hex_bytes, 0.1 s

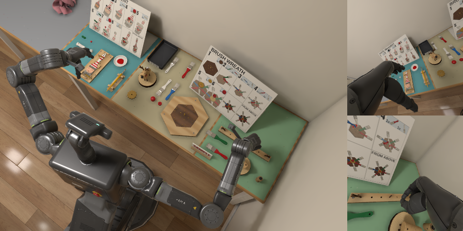R 360 1302 380, -6 99 10, 89 0 46, 0, tips 16 40 122, 17 52 123, 6 44 72, -10 40 65, -21 39 58. L -408 1048 667, 0 100 0, -37 0 -93, 96, tips 15 12 123, 21 -106 124, 4 -106 125, -13 -107 122, -28 -104 102. Base. Camera 1419, 0 93 38, 100 0 0

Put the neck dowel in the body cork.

84A84285F7F9799801F29800800800800800800800800800800800800800800800800800800800800800000800800800800800800800800800800800800800800800800800800
